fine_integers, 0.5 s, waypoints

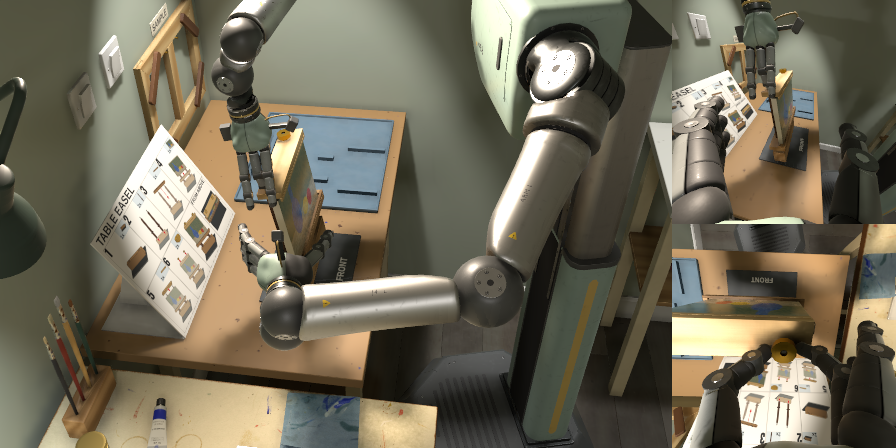R 560 -30 331, -18 5 -98, 17 99 2, 26, tips 0 -22 145, 23 87 142, 0 21 146, -23 84 143. L 535 189 356, -7 -99 -15, -100 7 -1, 126, tips 0 76 145, 23 -74 147, 0 -74 147, -23 -74 147. Base. Camera 540 1180 1249, -7 -75 -66, -99 12 -3
56027,-3035,33115,-2480,-29500,-515,2561,0,-2243,14451,2303,8653,14151,0,2089,14629,-2303,8368,14306,53496,18931,35603,12604,-13562,10942,12610,0,7574,14486,2303,-7408,14653,0,-7408,14653,-2303,-7408,14653,0,0,0

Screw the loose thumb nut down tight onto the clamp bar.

56605,-3265,36783,-2482,-29501,-522,6452,0,-4311,14466,2303,9997,13151,0,4052,14643,-2303,9856,13255,53485,18932,35612,12616,-13575,10935,12610,0,7576,14485,2303,-7409,14653,0,-7409,14653,-2303,-7409,14653,-14,-60,-2
